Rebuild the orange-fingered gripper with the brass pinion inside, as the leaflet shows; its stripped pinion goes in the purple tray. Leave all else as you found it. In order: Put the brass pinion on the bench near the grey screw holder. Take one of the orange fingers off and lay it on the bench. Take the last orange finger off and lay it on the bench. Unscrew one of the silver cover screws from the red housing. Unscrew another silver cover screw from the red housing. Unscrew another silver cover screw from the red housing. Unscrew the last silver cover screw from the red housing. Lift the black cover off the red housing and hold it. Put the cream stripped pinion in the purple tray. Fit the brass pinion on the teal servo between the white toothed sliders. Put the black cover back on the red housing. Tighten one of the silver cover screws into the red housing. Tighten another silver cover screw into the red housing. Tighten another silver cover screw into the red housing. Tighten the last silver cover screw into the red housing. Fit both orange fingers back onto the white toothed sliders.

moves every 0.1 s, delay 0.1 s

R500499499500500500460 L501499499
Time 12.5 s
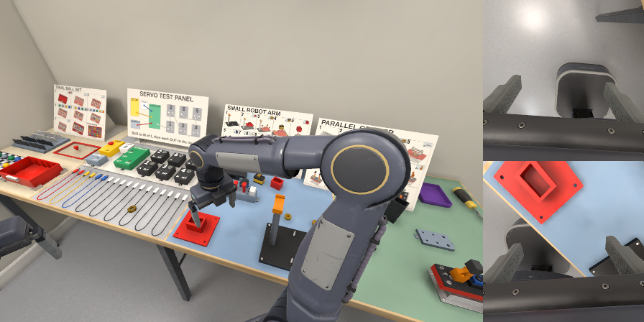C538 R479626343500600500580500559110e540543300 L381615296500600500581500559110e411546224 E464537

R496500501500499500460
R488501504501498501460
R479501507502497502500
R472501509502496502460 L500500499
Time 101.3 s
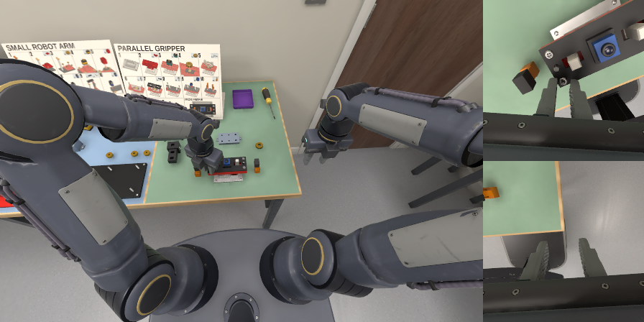C559 R557631331500600500600500507040e579536264 L473654336500600500582500443016e442539290 E496558

L498500500500534500500
hold
hold
hold
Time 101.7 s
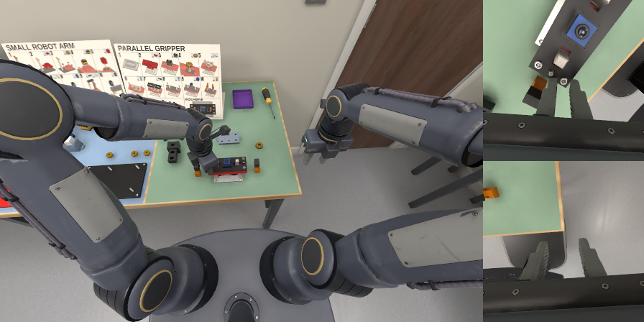C559 R557631331500600500600500507040e579536264 L472654336500600500553500415016e438541292 E496558

L500499499
L500499499500500500490
hold
hold
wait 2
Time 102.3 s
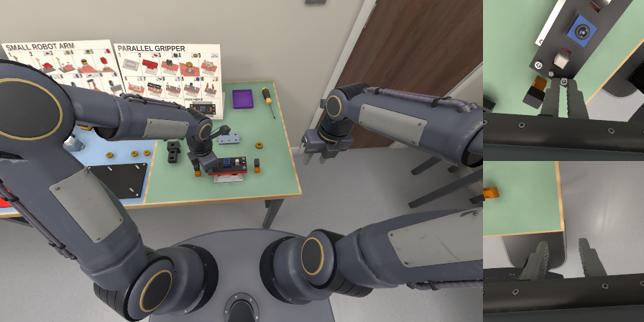C559 R557631331500600500600500507040e579536264 L472654336500600500553500415009e438541291 E496558

hold
L500500499500496500500
L501500498500476500500
L502499497500454500500
L503499497500444500500
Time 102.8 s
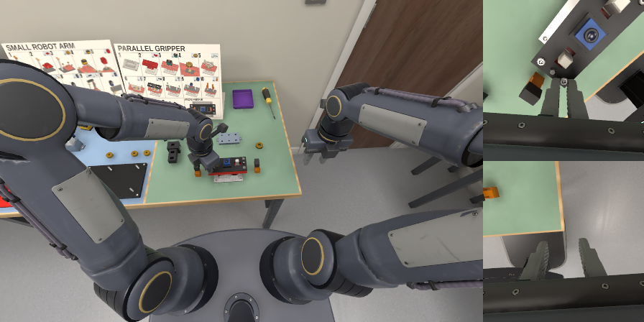C559 R557631331500600500600500507040e579536264 L473654336500600500571500430009e439540291 E496558

L503500498500441500500
L503500499500442500500
L503500499500442500500
L503500500500441499500
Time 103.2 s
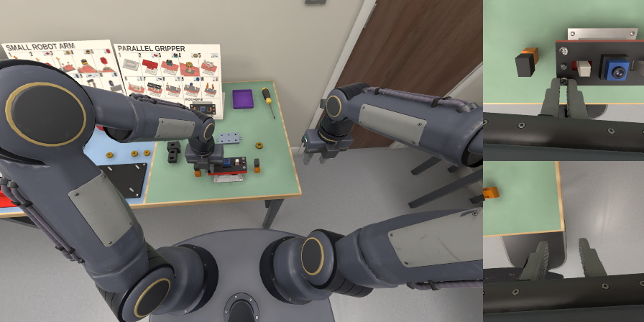C559 R557631331500600500600500507040e579536265 L474654336499600500600501498009e446538289 E496558

L503500500500442499500
L502500501500441500500
L501499501500445500500
L501499501500465500500
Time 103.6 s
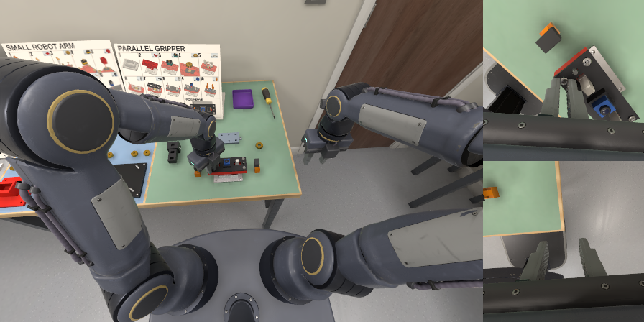C559 R557631331500600500600500507040e579536265 L475654336500600500558500581009e454538287 E496558

L500498500
hold
hold
hold
L499500499501500500500
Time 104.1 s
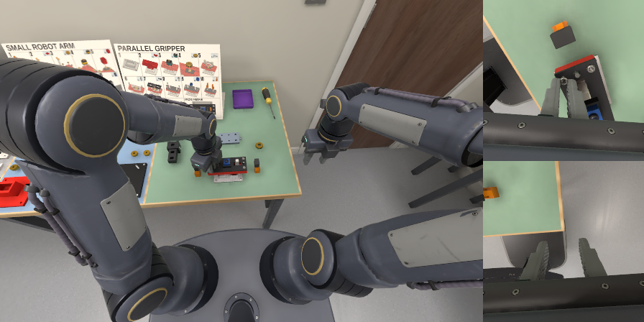C559 R557631331500600500600500507040e579536265 L475653337500600500540500592009e457537286 E496558

L500501499
L500501499
hold
hold
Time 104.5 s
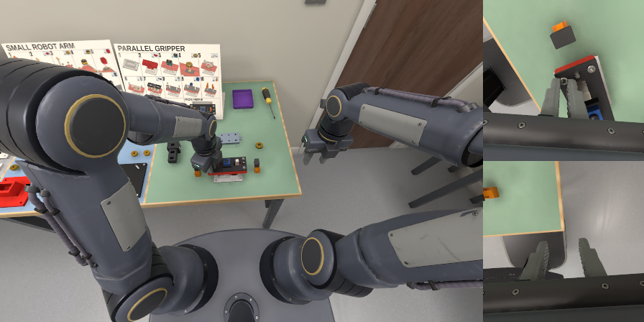C559 R557631331500600500600500507040e579536265 L475654337500600500540500592009e458537286 E496558

hold
hold
hold
hold
L500501500500500500507
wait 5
L499494498500509500500
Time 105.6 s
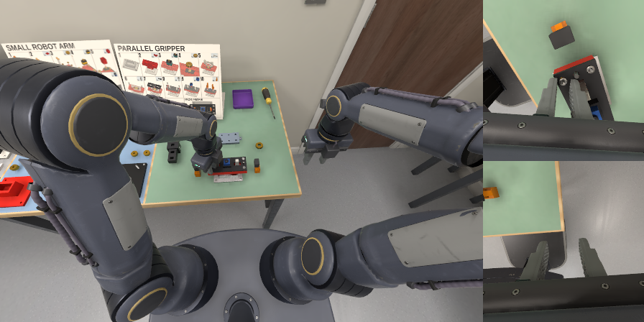C559 R557631331500600500600500507040e579536265 L475654337500600500540500592016e458538286 E496558

L499484498500525500500
L502480498500535500500
L508484499500537500500
L518490500500538500500
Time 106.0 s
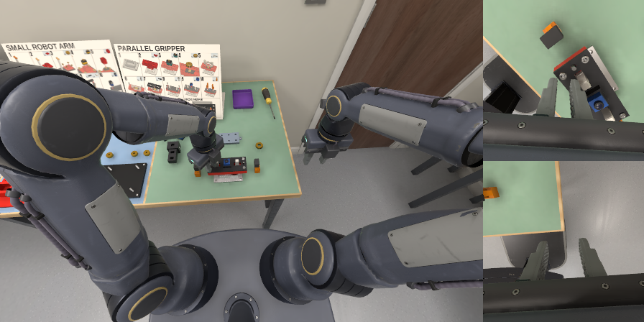C559 R557631330500600500600500507040e579536264 L475649336500600500566500575016e453536284 E496558

L528496501500541500500
L536499501500545500500e512506512
L540500502500548500500
L539499502500546500500
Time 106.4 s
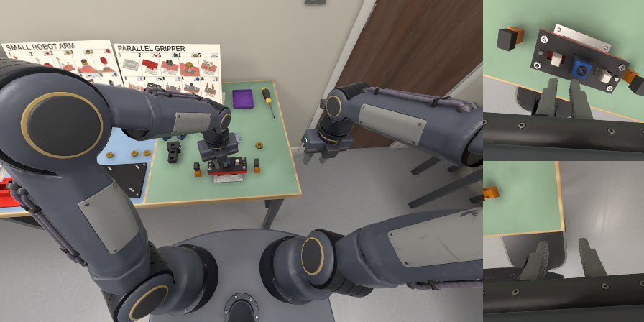C559 R557631331500600500600500507040e579536265 L487647337500600500597500523016e454537287 E496558

L534500502500543500500
L526504502500540500500
L516509501500539500500
L508514501500540500500
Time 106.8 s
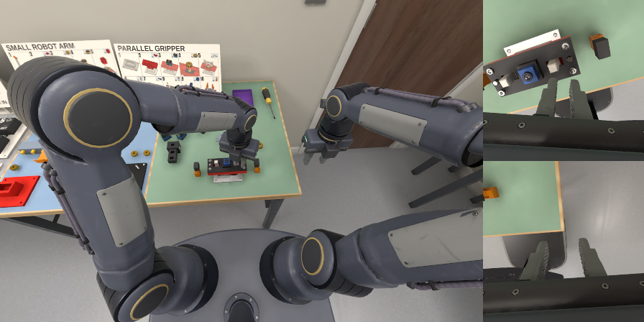C559 R557631331500600500600500507040e579536264 L501647338499600500592501460016e458541293 E496558

L502518501500539499500
L499516500500531499500
L498508499500517500500
L499502499
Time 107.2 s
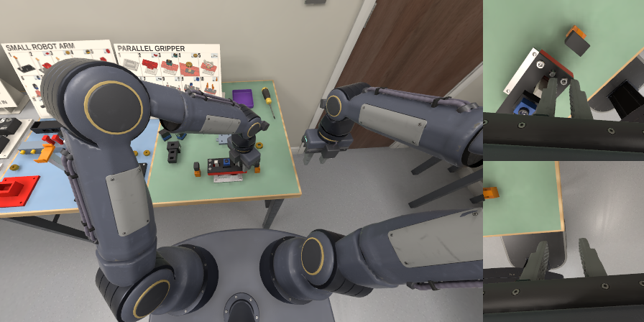C559 R557631331500600500600500507040e579536264 L503654339500600500558500419016e457545300 E496558

L500500499500501500500
hold
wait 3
L499499500501500500484
hold
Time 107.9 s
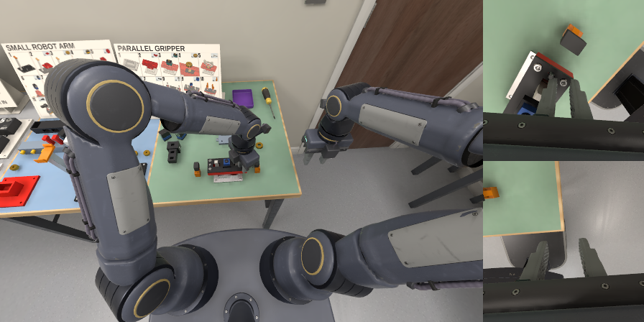C559 R557631331500600500600500507040e579536264 L503655339500600500553500416016e457545300 E496558

hold
hold
L499500499
hold
L499500499500496500500
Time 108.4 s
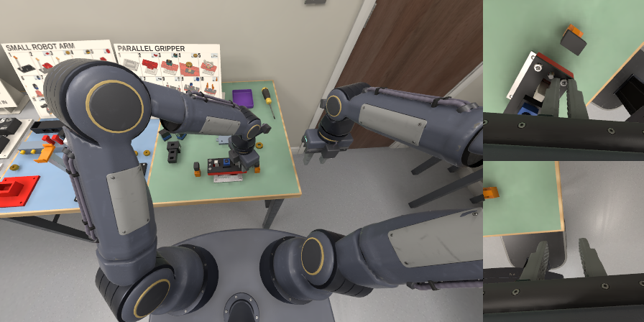C559 R557631331500600500600500507040e579536264 L503655339500600500553501415009e457545300 E496558

L499500498500476500500
L500499497500454500500
L501499497500444500500
L501499497500442500500
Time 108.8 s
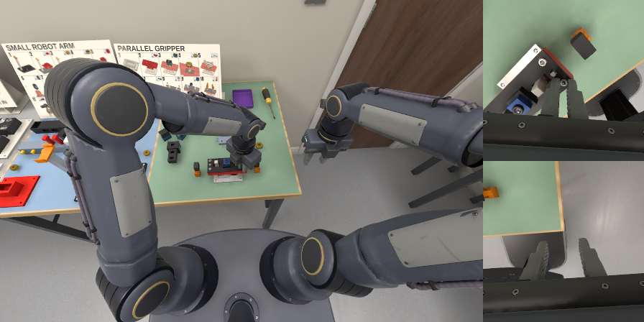C559 R557631331500600500600500507040e579536264 L503655338500600500579500438009e460544298 E496558

L502499498500441500500
L502499498500442500500
L502499499500441499500
L502499500500441499500
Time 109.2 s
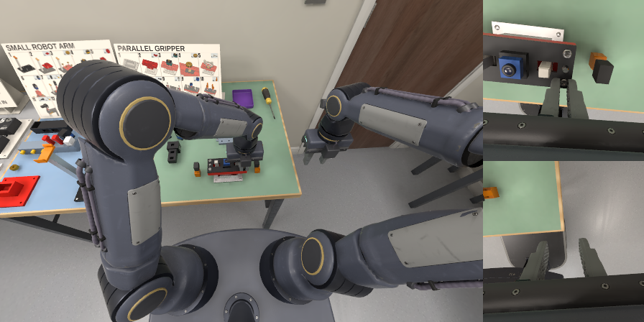C559 R557631330500600500600500507040e579536264 L504655338500600500598500520009e468543293 E496558

L502499500500441500500
L502499501500446500500
L502499500500465500500
hold
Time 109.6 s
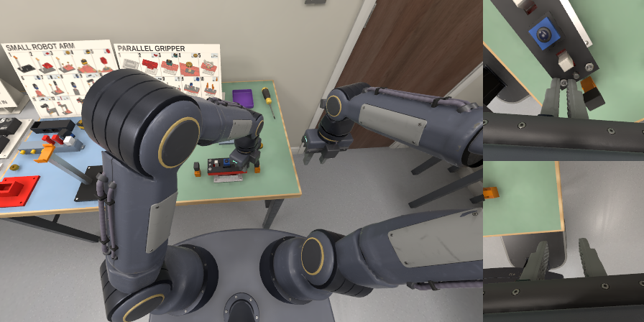C559 R557631330500600500600500507040e579536264 L505655339500600500550500587009e477543288 E496558

hold
hold
L500499499500500500500
hold
hold
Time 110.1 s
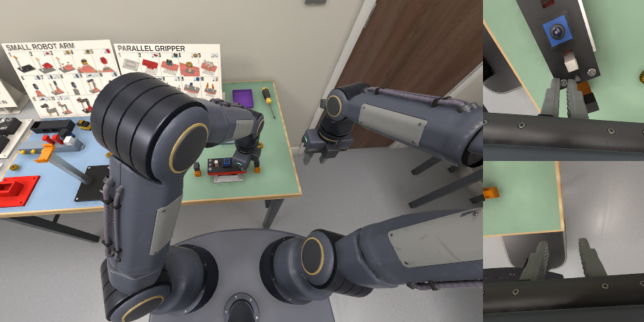C559 R557631331500600500600500507040e579536264 L505655339499600500540500592009e479543287 E496558

hold
L499499499500500500500
hold
hold
hold
L500499499500500500510
L500499499500500500507
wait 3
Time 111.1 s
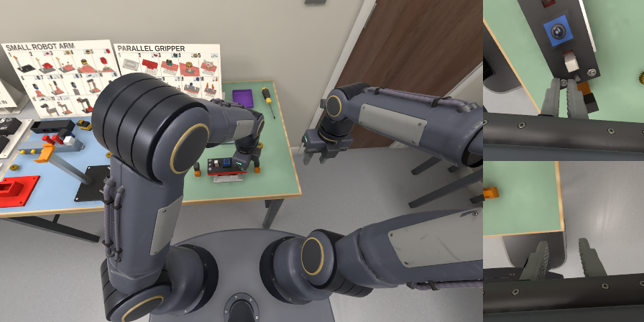C559 R557631331500600500600500507040e579536264 L505655339499600500539501592010e479543287 E496558

hold
L499500499500506499500
L498500498500528499500
L498500497500549500500
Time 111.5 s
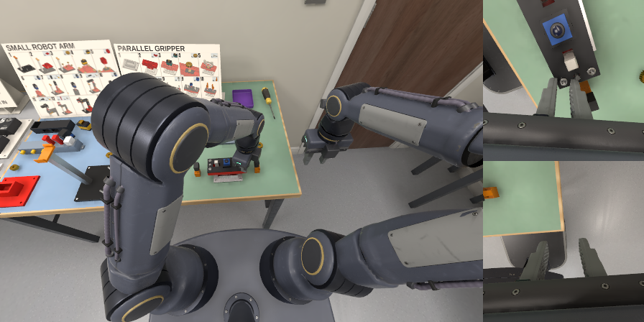C559 R557631331500600500600500507040e579536265 L505655339500600500542500591016e478543288 E496558

L498499497501557500500
L497499498500557500500
L496499499500558500500
L496499499500558500500
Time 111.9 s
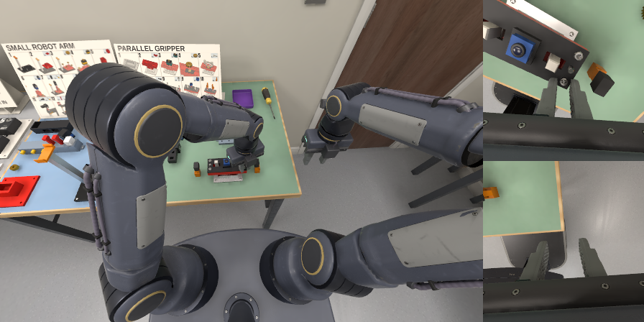C559 R557631331500600500600500507040e579536264 L504655338500600500594500535016e470543292 E496558

L496499499500559500500
L497499500500559500500
L497500501500559500500
L497500501500553500500
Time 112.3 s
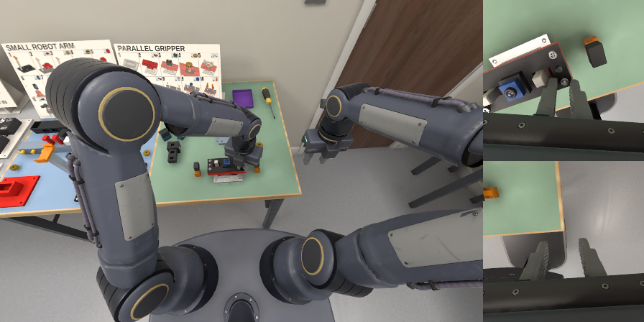C559 R557631331500600500600500507040e579536264 L503654338500600500587500451016e461544297 E496558

L498499500500531500500
L499499499500512500500
hold
hold
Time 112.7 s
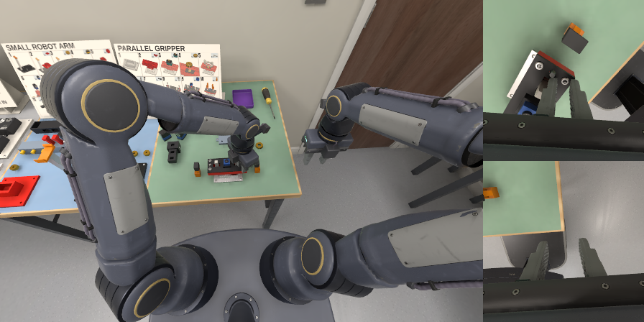C559 R557631330500600500600500507040e579536264 L502654339500600500553500415016e456545300 E496558

L500500499500499500490
hold
hold
hold
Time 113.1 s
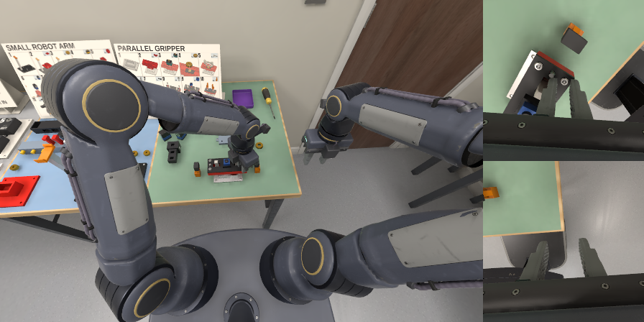C559 R557631331500600500600500507040e579536264 L503655339500600500553500415016e456545300 E496558

hold
L499499500
L499499500500495500500
L500499499500474500500
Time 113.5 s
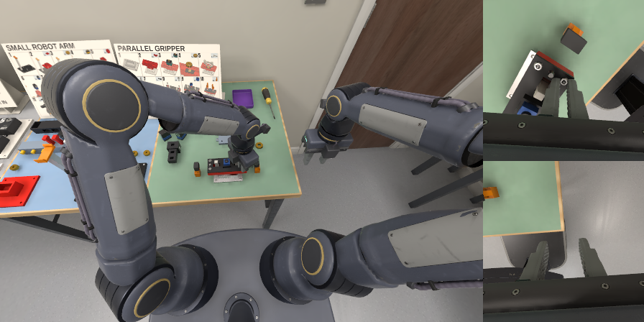C559 R557631331500600500600500507040e579536264 L503655338500600500553500415009e456545301 E496558

L501499498500453500500
L502499498500443500500
L502499499501441500500
L502499499501441500500
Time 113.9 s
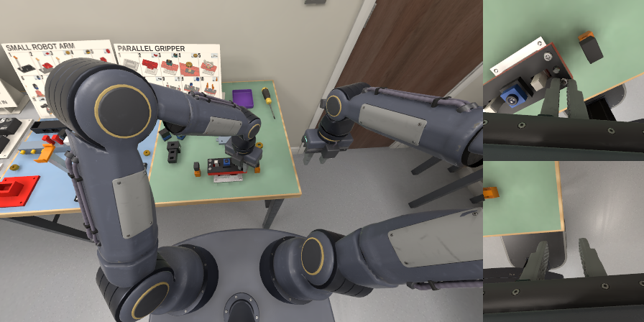C559 R557631331500600500600500507040e579536265 L503655338500600500591500458009e461544297 E496558

L502499500500442500500
L502499500500441500500
L502499501501442500500
L501499502501441500500
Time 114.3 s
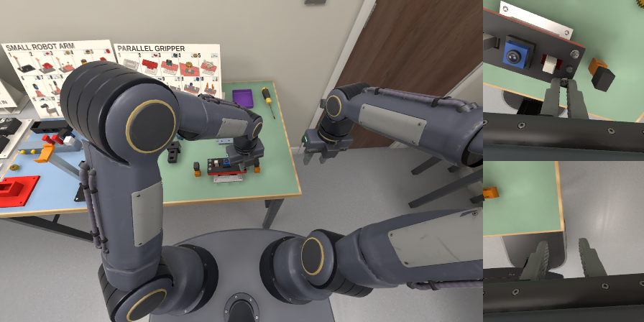C559 R557631331500600500600500507040e579536265 L504655338500600500591500542009e470543292 E496558

L501499502500446500500
L500499501500468500500
hold
L499499500501499500500
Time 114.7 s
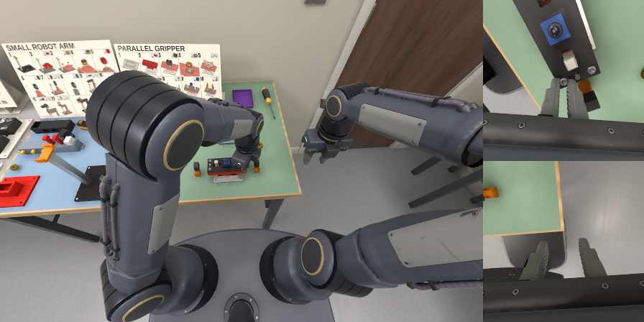C559 R557631331500600500600500507040e579536265 L505655339500600500541500591009e477543288 E496558

hold
hold
L499499500500501500510
L499499500500501500507
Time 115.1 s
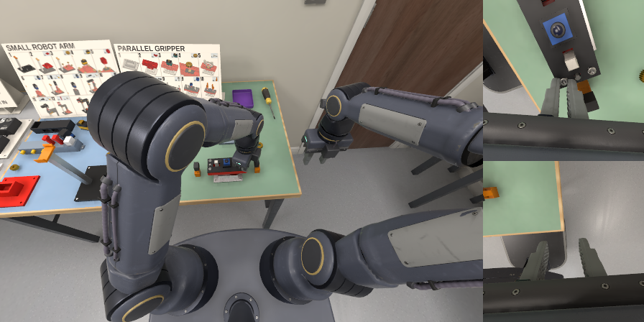C559 R557631331500600500600500507040e579536265 L505655339500600500540500592009e477543288 E496558

hold
hold
L500500498500506500500
L499500496500527500500
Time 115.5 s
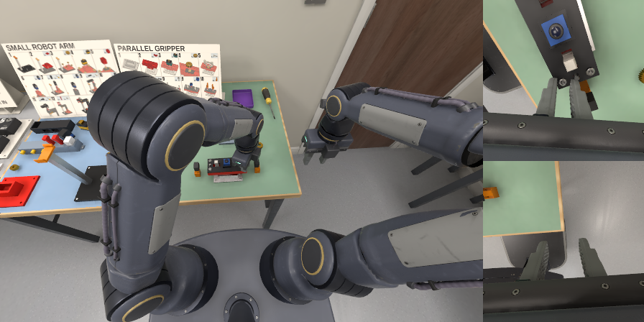C559 R557631331500600500600500507040e579536264 L505654339500600500541500591016e477543288 E496558

L498500496500547500500
L497499497500557500500
L496499498500558500500
L496499498500558500500
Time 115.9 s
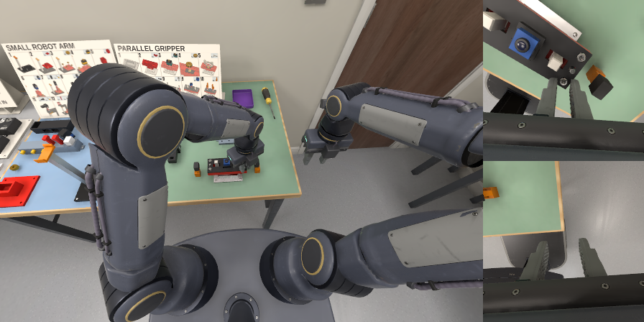C559 R557631331500600500600500507040e579536264 L505655338500600500589500545016e471543291 E496558

L496500498500559500500
L497500499500559500500
L497499501500558500500
L497499501500557500500
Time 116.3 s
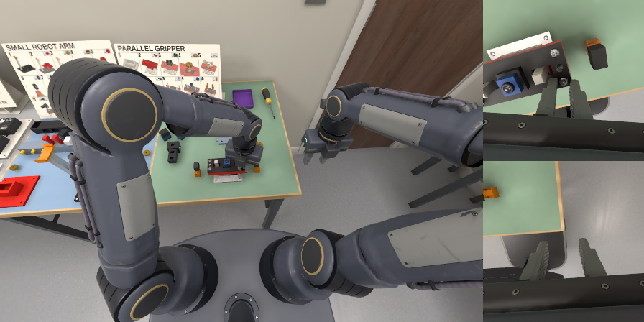C559 R557631331500600500600500507040e579536264 L503655338500600500592500461016e463543296 E496558

L497499501500552500500
L498499500500532500500
hold
hold
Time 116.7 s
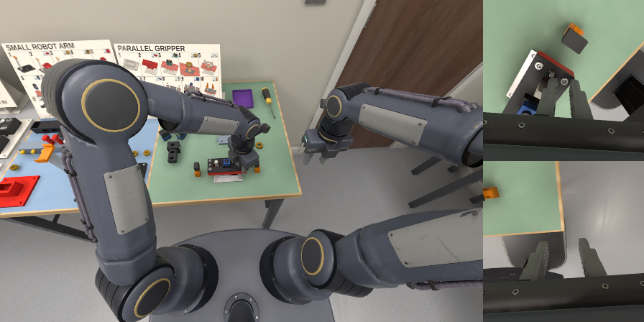C559 R557631330500600500600500507040e579536264 L503654338500600500553500415016e456545301 E496558

L500500499500500500490
hold
hold
hold
hold
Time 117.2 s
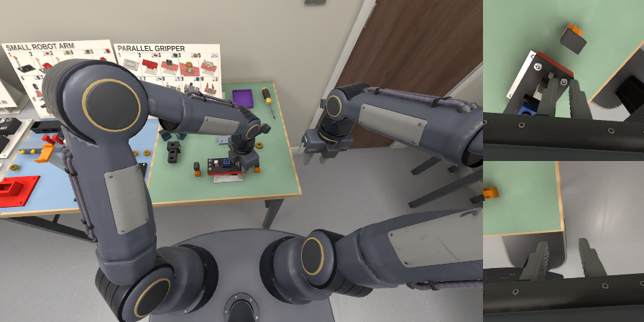C559 R557631330500600500600500507040e579536264 L503655338500600500553500415011e456545301 E496558

hold
hold
L500499498500485500500
L500499497500462500500
L501499497500447500500
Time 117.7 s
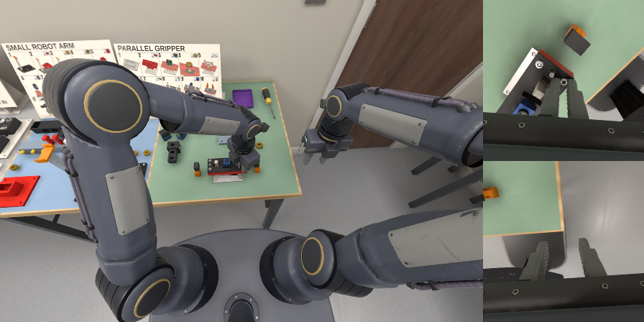C559 R557631330500600500600500507040e579536264 L503655338500600500566500425010e457545300 E496558

L502499497500442500500
L502499498500442500500
L502499498500440500500
L502499499501442500500
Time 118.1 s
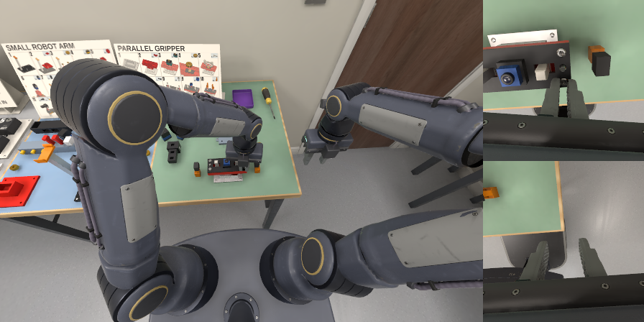C559 R557631330500600500600500507040e579536264 L504655338500600500600500501010e464543295 E496558

L502500499501442500500
L502500500500442500500
L502499500500442500500e525502487
L501499500500457500500
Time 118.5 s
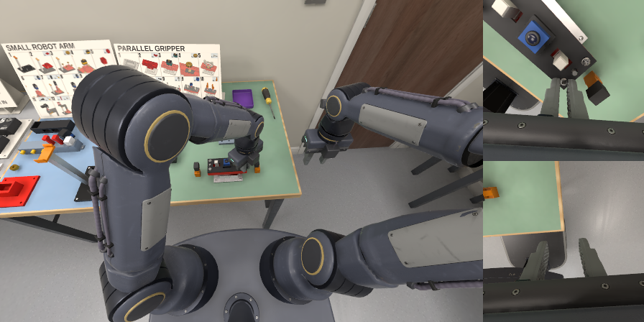C559 R557631330500600500600500507040e579536264 L505655338500600500564500577010e473543290 E496558

L500499499500480500500
hold
hold
L500499498500501499510
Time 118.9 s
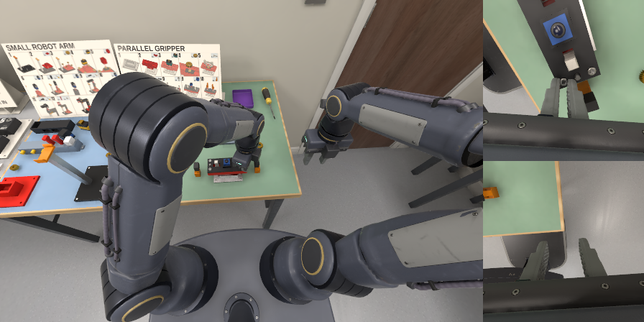C559 R557631330500600500600500507040e579536264 L505654339499600500540500592009e478543287 E496558

L500499498500501499507
hold
hold
hold
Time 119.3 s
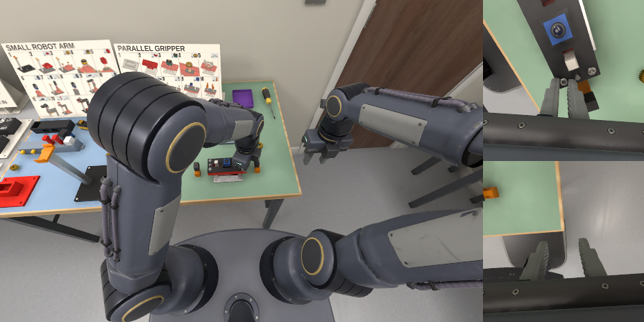C559 R557631330500600500600500507040e579536264 L505654338500600500540500592018e478543287 E496558

L499500500
L498500500500506500500
L498500499500527500500
L498499497500547500500
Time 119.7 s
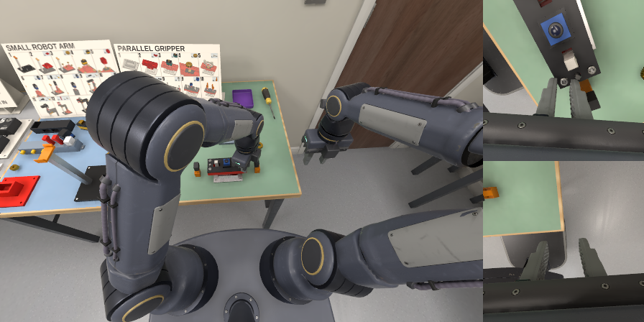C559 R557631331500600500600500507040e579536264 L505655339500600500547500588016e477543288 E496558

L497499498500557500500
L496499498500558500500
L496499498500558500500
L496500499500559500500
